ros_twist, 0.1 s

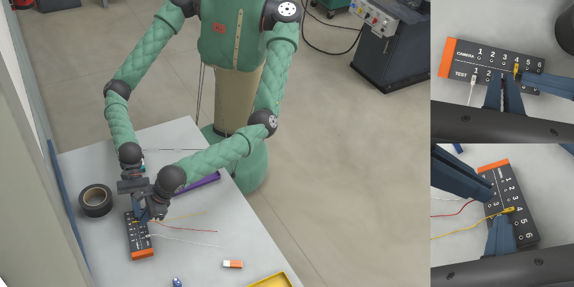R 1071 -29 40, 68 40 -62, 51 -86 0, 0. L 1103 10 65, 29 -41 -86, -81 -58 1, 6. Camera 1763 455 1214, -67 -21 -71, -32 95 3

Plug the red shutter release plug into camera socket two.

right_twist: {linear: {x: 0.000, y: 0.001, z: 0.000}, angular: {x: 0.00, y: 0.00, z: 0.00}}
right_gripper: {position: 0.000}
left_twist: {linear: {x: 0.093, y: -0.036, z: 0.014}, angular: {x: 0.00, y: 0.00, z: 0.00}}
left_gripper: {position: 0.000}
